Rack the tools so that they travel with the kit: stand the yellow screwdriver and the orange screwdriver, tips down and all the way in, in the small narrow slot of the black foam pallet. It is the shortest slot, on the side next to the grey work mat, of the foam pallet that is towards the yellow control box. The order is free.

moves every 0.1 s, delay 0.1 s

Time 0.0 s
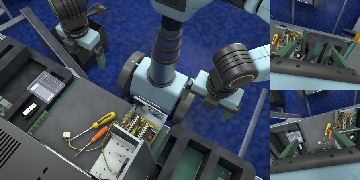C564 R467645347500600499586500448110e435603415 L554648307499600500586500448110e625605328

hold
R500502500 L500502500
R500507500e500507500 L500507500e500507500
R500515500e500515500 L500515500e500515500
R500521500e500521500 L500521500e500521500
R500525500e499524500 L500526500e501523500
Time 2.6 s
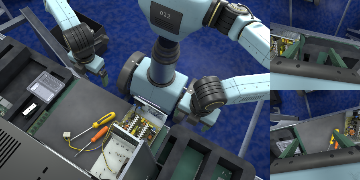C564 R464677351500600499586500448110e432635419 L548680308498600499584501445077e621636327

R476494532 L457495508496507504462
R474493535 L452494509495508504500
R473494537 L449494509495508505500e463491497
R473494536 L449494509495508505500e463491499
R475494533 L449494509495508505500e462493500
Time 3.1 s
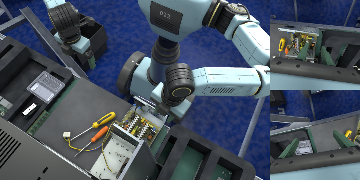C564 R450673370500600499585499448110e422636438 L523677313490599491575502434039e602632325

R479495528 L449494509495508505500e461494502
R486497519 L450494509495508505500
R491498512 L449494509495508505500
R495499506 L451495508496508505500
L454498508496508504500
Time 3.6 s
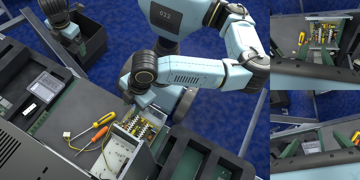C564 R443671380500600499585500448110e419638448 L496673318480597485564502423039e581630327

L461506507496507504500
L469515506496505504500
L480526503497504503500
L488534502498503502500
L493535501499503501500
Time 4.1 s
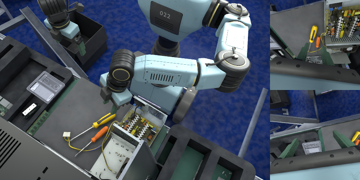C564 R443671380500600499585500448110e419638448 L481683321473595482557500418039e570636329

L495531501499502501500
L497522501499501501500
L499514501
L500507500
hold
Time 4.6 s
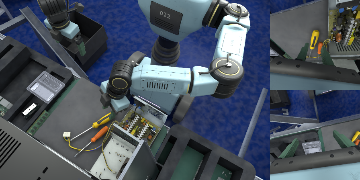C564 R443671379500600499585500448110e419638448 L479694321472594481555500417039e570641328

hold
hold
L499503500
L498507500
L497514501500501500500
L497519501e497506500
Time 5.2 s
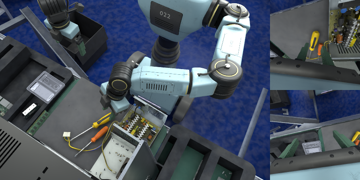C564 R443671379500600499586500448110e419638448 L479697321472594481555500416039e569643328

L497522500
L497522500
L498520500
L499515500
L500510499
